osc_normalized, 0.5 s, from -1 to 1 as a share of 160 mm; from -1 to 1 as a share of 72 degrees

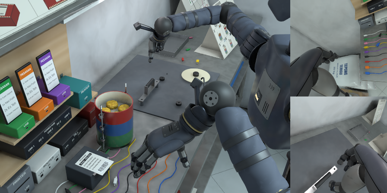R 417 -555 227, 16 0 -99, -9 -100 -1, 28, tips 15 17 124, 15 76 125, 6 44 74, -10 40 66, -21 39 60. L 475 270 374, 0 0 -100, -100 0 0, 96, tips 15 12 123, 21 -106 124, 4 -106 125, -13 -107 122, -28 -104 102. Base. Camera 575 861 973, -8 -82 -56, -100 9 2

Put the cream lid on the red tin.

[-0.545, -0.437, -0.192, 0.003, 0.047, -0.064, 0.42, 0.000, 0.000, 0.000, 0.000, 0.000, 0.000, 0.000, 0.000, 0.000, 0.000, 0.000, 0.000, 0.000, 0.000, 0.000, 0.000, 0.000, 0.000, 0.000, 0.000, 0.000, -1.00, 0.000, 0.000, 0.000, 0.000, 0.000, 0.000, 0.000, 0.000, 0.000, 0.000, 0.000, 0.000, 0.000, 0.000, 0.000, 0.000, 0.000, 0.000]
